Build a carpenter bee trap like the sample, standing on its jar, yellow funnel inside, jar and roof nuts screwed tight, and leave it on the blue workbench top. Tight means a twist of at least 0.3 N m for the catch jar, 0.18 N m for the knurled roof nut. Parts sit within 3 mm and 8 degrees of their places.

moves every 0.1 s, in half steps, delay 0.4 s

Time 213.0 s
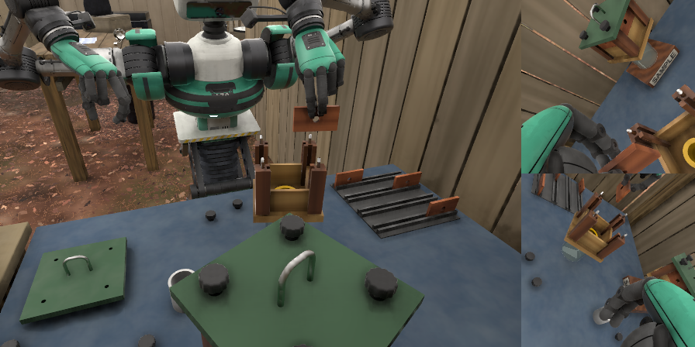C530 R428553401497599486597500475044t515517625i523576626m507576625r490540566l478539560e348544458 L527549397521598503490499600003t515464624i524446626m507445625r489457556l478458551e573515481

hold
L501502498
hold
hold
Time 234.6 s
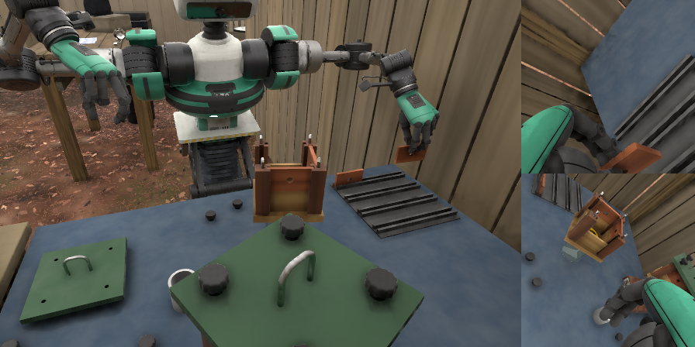C530 R428553401497599486597500475044t515517625i523576626m507576625r490540566l478539560e348544458 L603587445520598505474500596003t515462625i524444626m507443625r491460559l479460553e588552550

L453414476500520500500r500499499l500499499
L439430469500532500500
L425452464500542500500
L415472459500548500500
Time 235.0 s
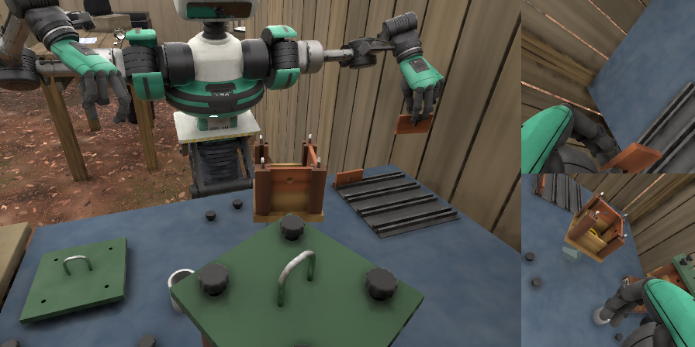C530 R428553401497599486597500475044t515517625i523576626m507576625r490540566l478539560e348544458 L598565442521598503482500598003t515462625i524444626m507443625r490459557l479459552e591548543

L408488454500550500500e502474456
L406496454500550500500e502474456
L408498454499550502500e499474451
L408502454499550502500e498480442
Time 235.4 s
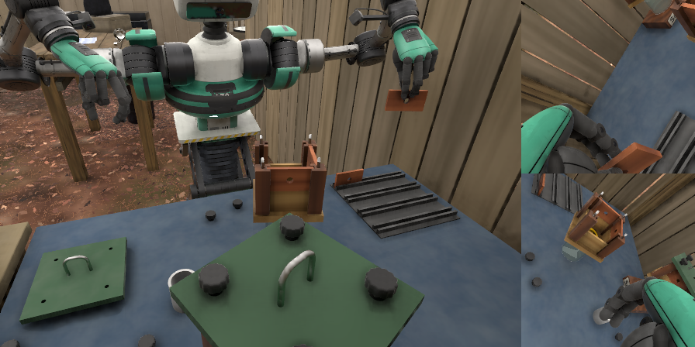C530 R428553401497599486597500475044t515517625i523576626m507576625r490540566l478539560e348544458 L586550436521598499504500600003t515462625i524444626m507443625r490458556l478458551e593542533

L408502452499550502500e495478439
L408502452500550500500e491478432
L408500452500550500500e488478430
L408500454499548502500
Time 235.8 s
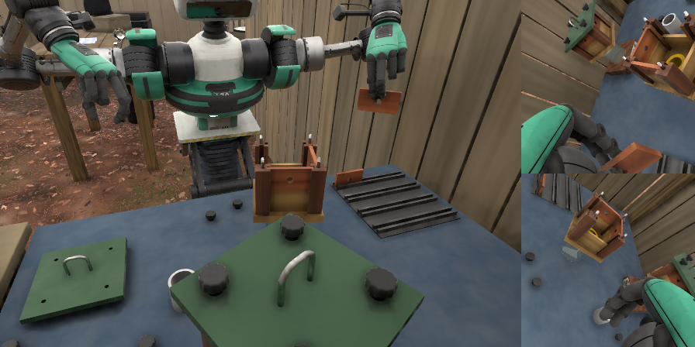C530 R428553401497599486597500475044t515517625i523576626m507576625r490540566l478539560e348544458 L566548426520598492540499591003t515462625i524444626m507443625r490458556l478458551e593537523

L408500454497548501500
L408500452497550501500t503486495i498508497r500499499
L408500452500550500500
L408500452500548500500e453488413
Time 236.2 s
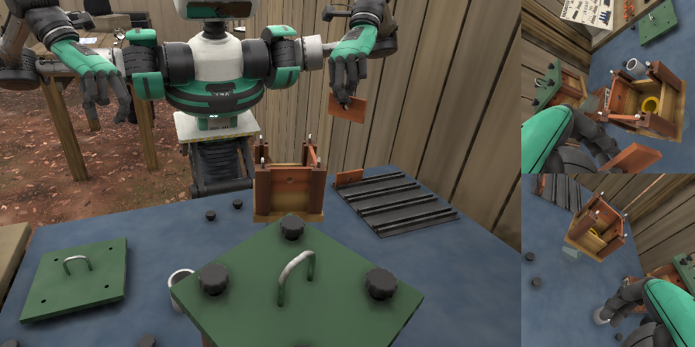C530 R428553401497599486597500475044t515517625i523576626m507576625r490540566l478539560e348544458 L545549416516598486571499570003t515462625i524444626m507443625r490458556l478458551e591532508

L410500453499546502500e448492417
L415498457497546501500e443494420
L429508466500538500500
L453516476500524500500
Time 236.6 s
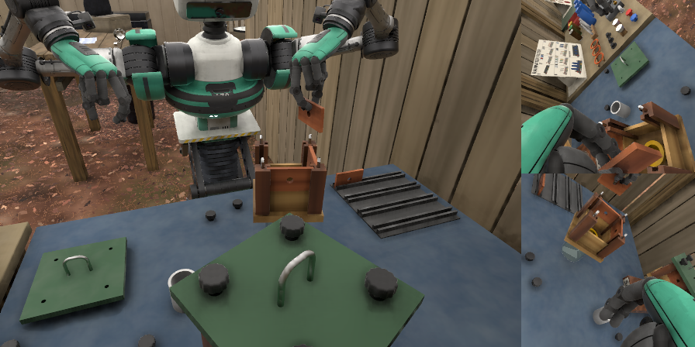C530 R428553401497599486597500475044t515517625i523576626m507576625r490540566l478539560e348544458 L525549406509598481592499540003t515462625i524444626m507443625r490457556l478458551e584529489

L477520488497512501500
hold
hold
L502498501500500500500
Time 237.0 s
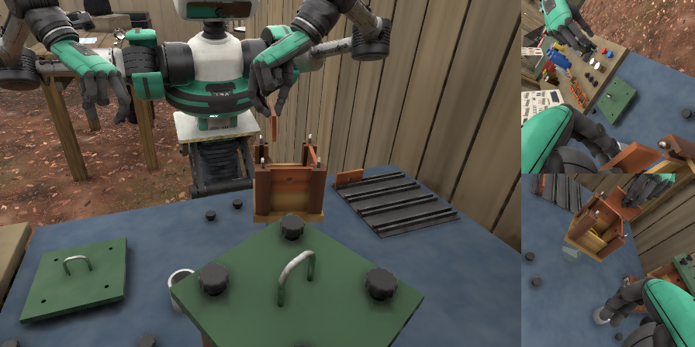C530 R428553401497599486597500475044t515517625i523576626m507576625r490540566l478539560e348544458 L507549397502598480600499508003t515462625i524444626m507443625r490457555l478458551e572528473

L500500500
hold
L500502500502498501500
L503504499501494503500
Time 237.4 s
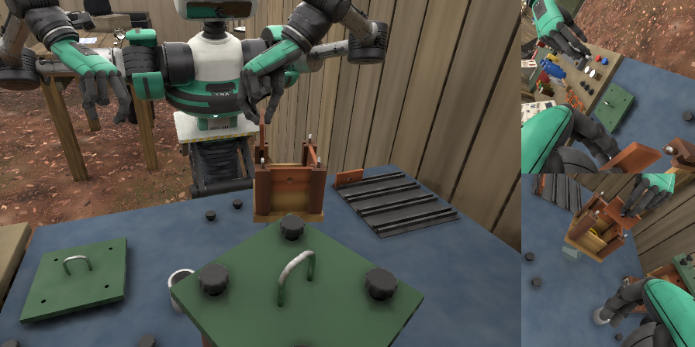C530 R428553401497599486597500475044t515517625i523576626m507576625r490540566l478539560e348544458 L504552396500598479600500503003t515462625i524444626m507443625r490457555l478458551e570530470

L501510496503492505500
L501516498503494505500
L501522498501496503500
L502526501
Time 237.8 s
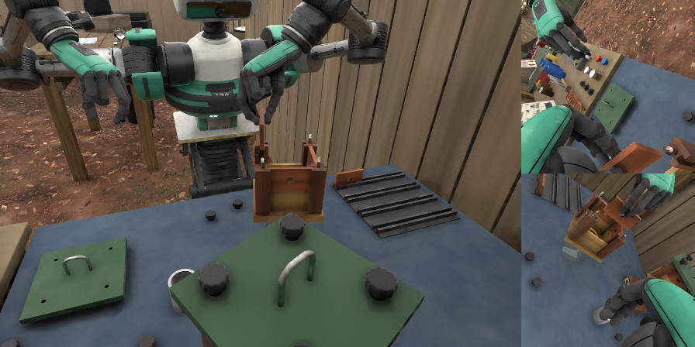C530 R428553401497599486597500475044t515517625i523576626m507576625r490540566l478539560e348544458 L504552396500598479600500503003t515462625i524444626m507443625r490457555l478458551e570530470

L502522501
hold
hold
L497498501
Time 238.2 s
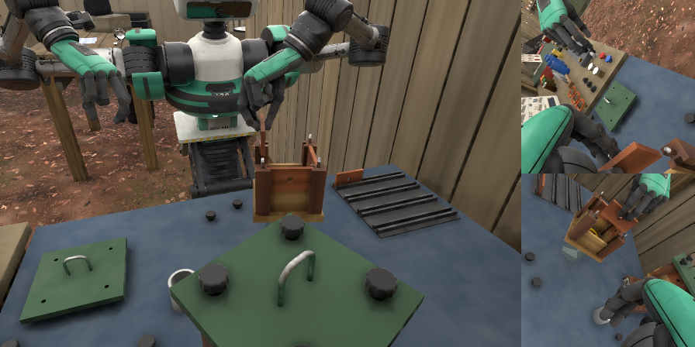C530 R428553401497599486597500475044t515517625i523576626m507576625r490540566l478539560e348544458 L504555395499598481600503507003t515462625i524444626m507443625r490457555l478458551e571532470

hold
hold
hold
hold
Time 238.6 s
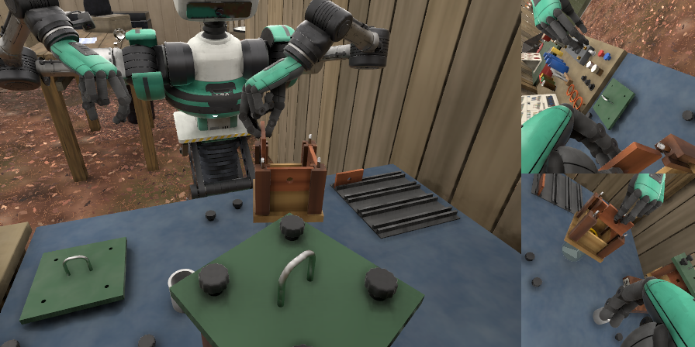C530 R428553401497599486597500475044t515517625i523576626m507576625r490540566l478539560e348544458 L504558395499598481600503508003t515462625i524444626m507443625r490457555l478458551e572533471

L497500501
L497502501
L498504499
L500508500
L500508500
L502508501
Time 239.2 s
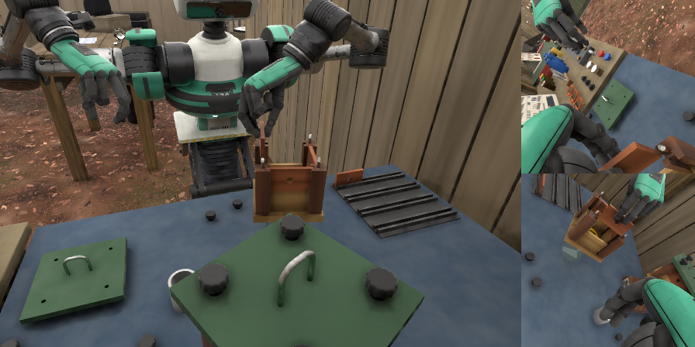C530 R428553401497599486597500475044t515517625i523576626m507576625r490540566l478539560e348544458 L504558395499598480600503507003t515462625i524444626m507443625r490457555l478458551e572533471

L502508501
L500506500
L500502500
hold
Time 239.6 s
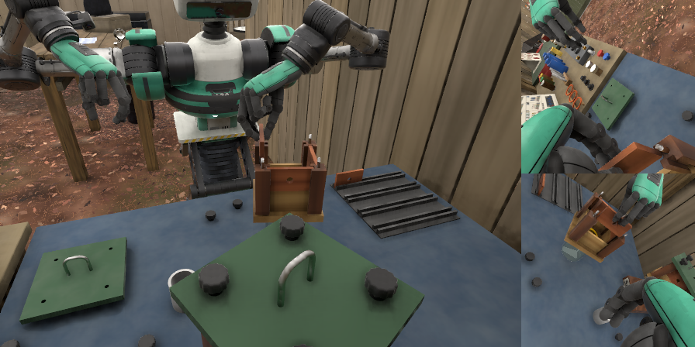C530 R428553401497599486597500475044t515517625i523576626m507576625r490540566l478539560e348544458 L504560395499598480600503507003t515462625i524444626m507443625r490457555l478458551e572534471

hold
L499522502e503500503
L500544500
L500552500
L502548501
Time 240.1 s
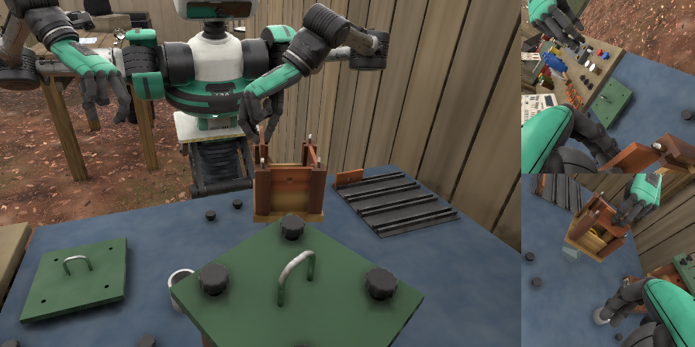C530 R428553401497599486597500475044t515517625i523576626m507576625r490540566l478539560e348544458 L504561395499598480600503507003t515462625i524444626m507443625r490457555l478458551e573535471

L500528500
hold
L499500502
hold
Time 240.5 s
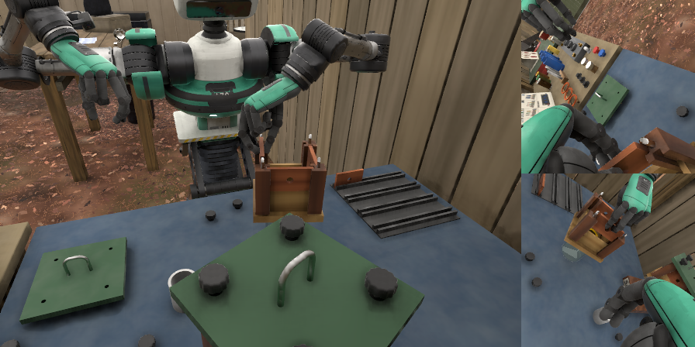C530 R428553401497599486597500475044t515517625i523576626m507576625r490540566l478539560e348543458 L504568395499598480600503507003t515462625i524444626m507443625r490457555l478458551e574537471

Lt503489497i499506498m499505498
Lt501496499i500502499m500502499
Lt500501500i500499500m500499500
Lt500501500i500498500m500498500
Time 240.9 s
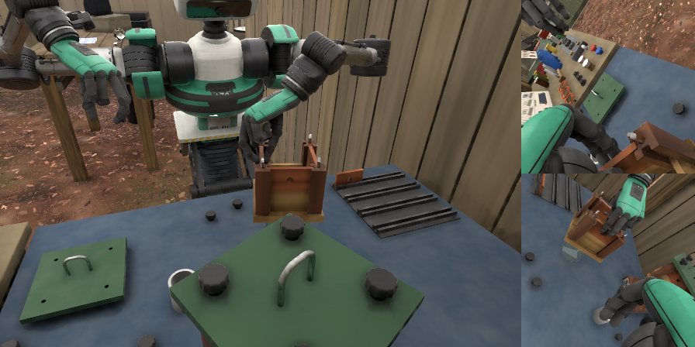C530 R428553401497599486597500475044t515517625i523576626m507576625r490540566l478539560e348543458 L504572395499598480600503507003t515462625i524444626m507443625r490457555l478458551e574539472

L500500500t500502500i499498500m500498500
Lt500502500i500498500m500498500
Lt500505500i500494500m500495500r500501502l500501501
Lt500507500i500492500m500493500
L500496500t500506499m500495500r500501505l501502505
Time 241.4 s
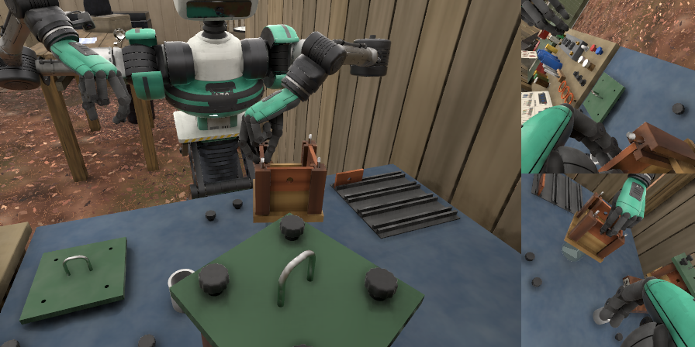C530 R428553401497599486597500475044t515517625i523576626m507576625r490540566l478539560e348543458 L504572395499598480600503507007t515464625i524443626m506441625r490457555l478458551e574539472

L500478500i500497499m500498500r500501504l500501503
L500456500r500501507l501501506
L499438502
L499432502r500500504l501501504e490464499
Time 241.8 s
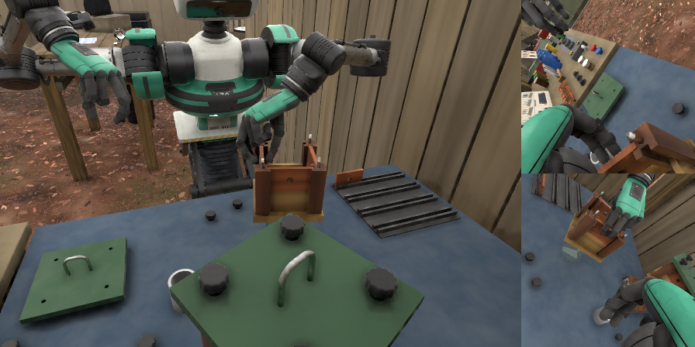C530 R428553401497599486597500475044t515517625i523576626m507576625r490540566l478539560e348543458 L504572395499598481600503507019t515470625i524436626m506435625r490458557l478459552e574539472

L499442502e490466499
L500456500l500500501e491478497
L500476500e493490496
Le497496497
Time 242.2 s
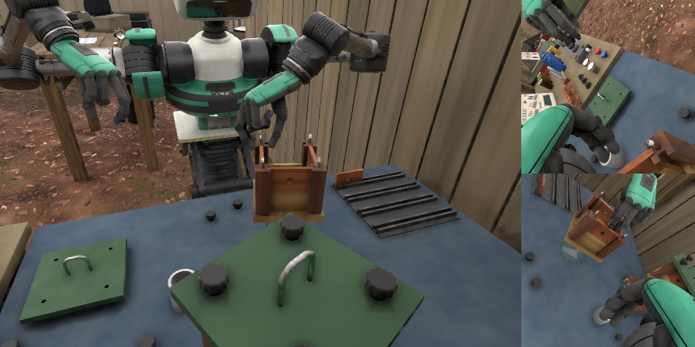C530 R428553401497599486597500475044t515517625i523576626m507576625r490540566l478539560e348543458 L504562395499598480600503508022t515472624i524434625m506434625r490460565l479461558e573536471

hold
hold
B499500500
B491500500
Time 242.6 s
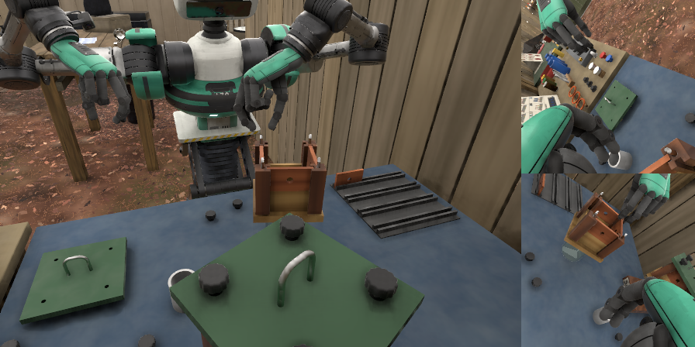C530 R428553401497599486597500475044t515517625i523576626m507576625r490540566l478539560e348543458 L504555395499598481600503507023t515472624i524434625m506434625r490459566l479461560e571531471

B479500501
B472500501
B476500500
hold
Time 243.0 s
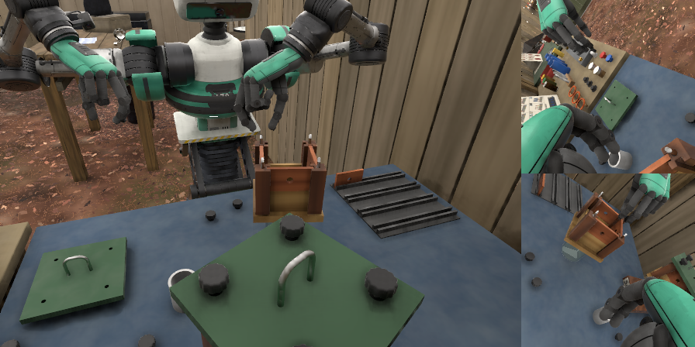C530 R428553401497599486597500475044t515517625i523576626m507576625r490540566l478539560e348544458 L504555395499598481600503507023t515472624i524434625m506434625r490459566l479461560e571531471

hold
hold
hold
hold
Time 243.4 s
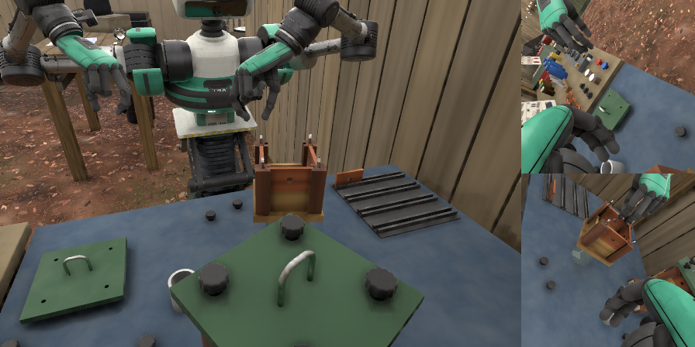C530 R424552413497599485597499475044t515517625i523576626m507576625r490540566l478539560e345544467 L500553407499598480600503507023t515472624i524434625m506434625r490459566l479461560e568531480

hold
hold
hold
hold
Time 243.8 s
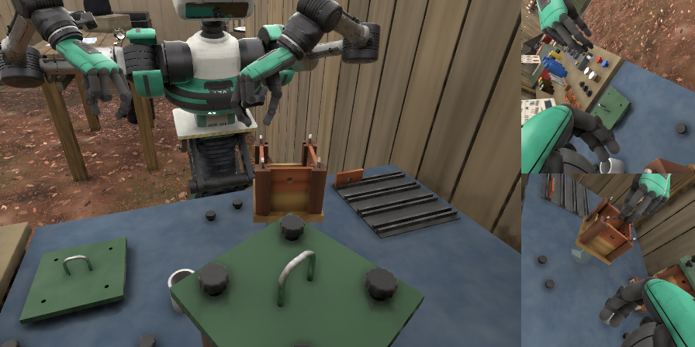C530 R425553409497599487597500475044t515517625i523576626m507576625r490540566l478539560e345544467 L501555404499598481600503508023t515472624i524434625m506434625r490459566l479461560e568531480

hold
L518498517500484500500t500501500m500499500
L538498532500468500500
L557498543500454500500
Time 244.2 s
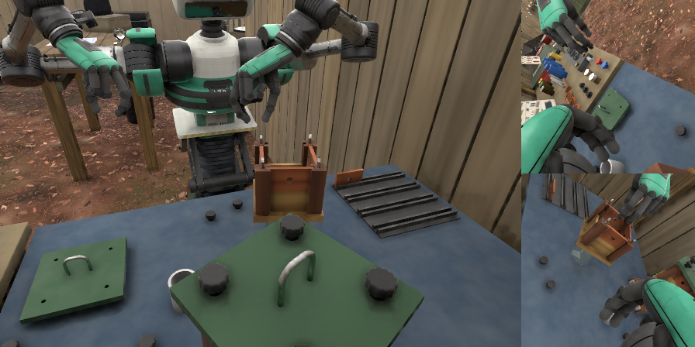C530 R425553410497599486597500475044t515517625i523576626m507576625r490540566l478539560e345544467 L501555405499598481600503508023t515472624i524434625m506434625r490459566l479461560e568531481

L568498548500446500500
L569498551500442500500e547486592
L567500550501440498500
L571498552501440498500
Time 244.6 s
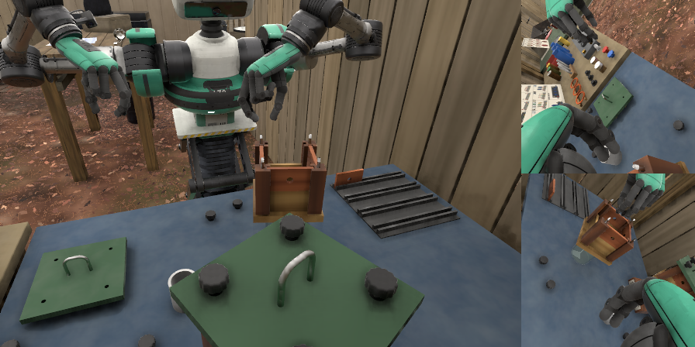C530 R425553410497599486597500475044t515517625i523576626m507576625r490540566l478539560e345544467 L506555409502598481597503523024t515473624i524434625m507434625r490459566l479461560e573530485

L576502555501440498500
L579502554501440498500
L576510551503440499500
L572526550503440499500
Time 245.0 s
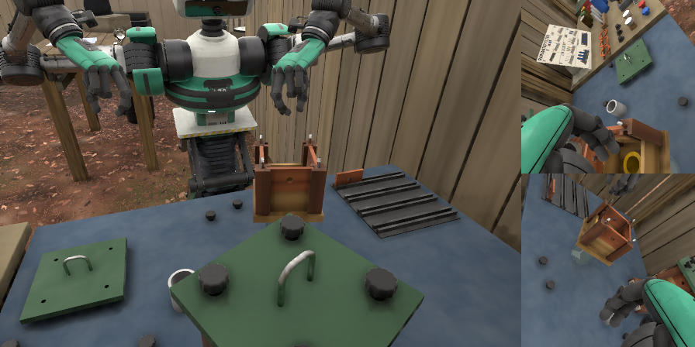C530 R425553410497599486597500475044t515517625i523576626m507576625r490540566l478539560e345543468 L522555419511598483578502562024t515473624i524434625m507434625r490459566l479461560e583529504

L568546548503444499500
L562566542503450499500
L557582538503456499500
L552590534503460499500
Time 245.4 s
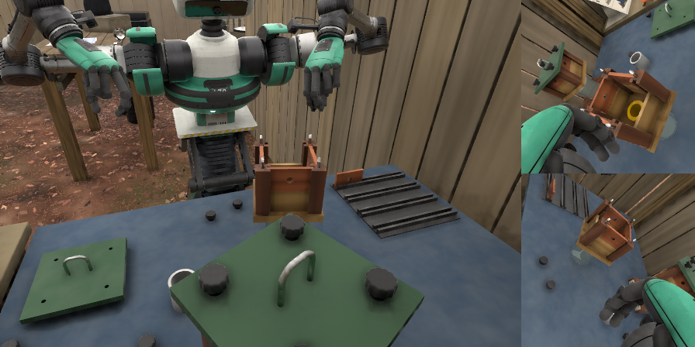C530 R425553410497599486597500475044t515517625i523576626m507576625r490540566l478539560e345544468 L539556431517598490544502590024t515473624i524434625m506434625r490459566l479461560e589532521

L548594533503462499500
L547594531503462499500
L545592530500464500500
L543590529500466500500
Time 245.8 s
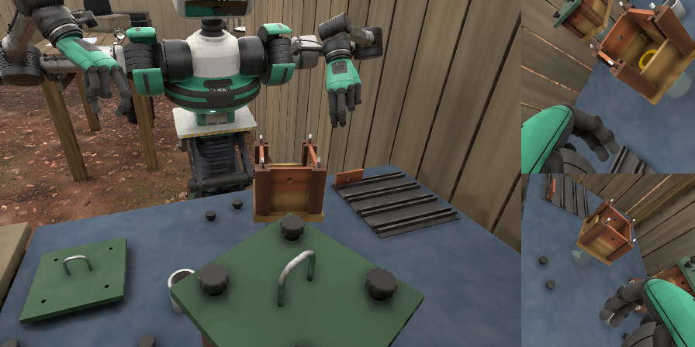C530 R425553410497599486597500475044t515517625i523576626m507576625r490540566l478539560e345544468 L552571440520598497509501600024t515473624i524434625m506434625r490459566l479461560e590539534

L539584528501468498500
L526570517501480498500
L510554508500492500500
L501530503
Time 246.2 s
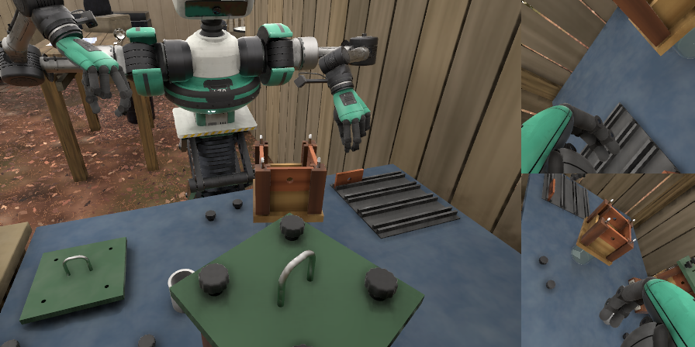C530 R425553410497599486597500475044t515517625i523576626m507576625r490540566l478539560e345544468 L562592446520598503481500598024t515473624i524434625m506434625r490459566l479461560e590546543

hold
hold
L500498500
hold
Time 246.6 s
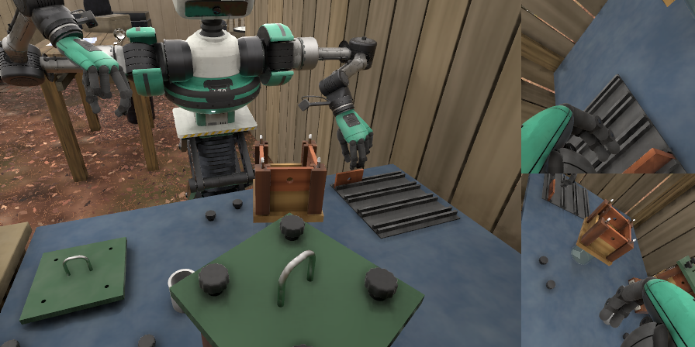C530 R425553410497599486597500475044t515517625i523576626m507576625r490540566l478539560e345544468 L567604450520598506469500595024t515473624i524434625m506434625r490459566l479461560e589549546

hold
L499516502500498500500
L499532502500496500500
L499538502
L499534502501498498500
L500520500
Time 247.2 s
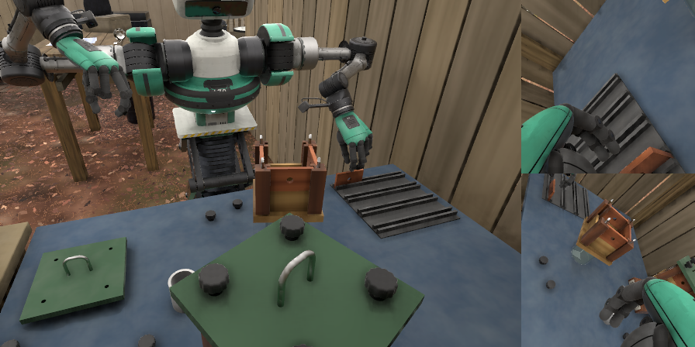C530 R425553410497599486597500475044t515517625i523576626m507576625r490540566l478539560e345544468 L567606450520598506469500595024t515473624i524434625m506434625r490459566l479461560e589549546

L500506500500500500500
hold
hold
Lt500498500i500502500m500503500
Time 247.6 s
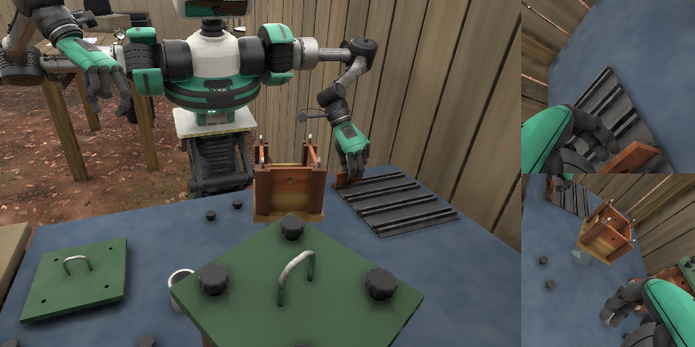C530 R425553410497599486597500475044t515517625i523576626m507576625r490540566l478539560e345544468 L567614450520598507467500594024t515473624i524434625m506434625r490459566l479461560e590550545

Lt500496500i500504500m500505500
Lt500496500m500505500
Lt500496500i500504500m500505500
Lt500497500i500504500m500505500
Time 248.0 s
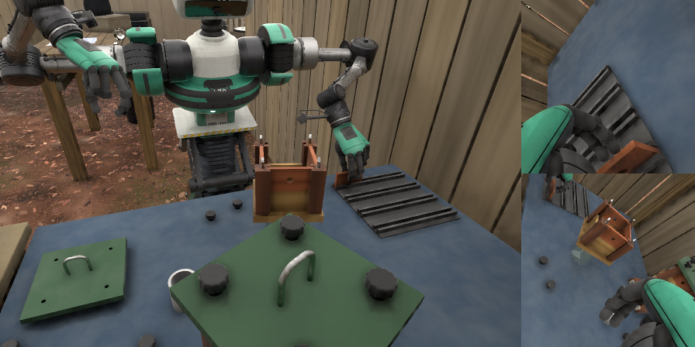C530 R425553410497599486597500475044t515517625i523576626m507576625r490540566l478539560e345544468 L567614450520598507467500594024t515473624i524434625m506434625r490459566l479461560e590550544

Lt500497500i500504500m500505500
Lt500496500i499504500m500506500
Li499504500m500506500
Lt500496500i500504500m500503499
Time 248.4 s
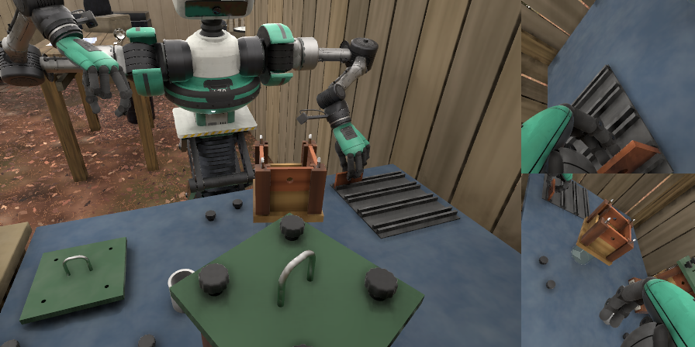C530 R425553410497599486597500475044t515517625i523576626m507576625r490540566l478539560e345544468 L567614450520598507467500594014t515468624i524439625m506440625r490459566l479461560e590550544

Lt500501500i500504500m500500499
Li500505500
Lt500495499i500501500m499504499
Lt501489497i499501498m499505498r500500498l500500498
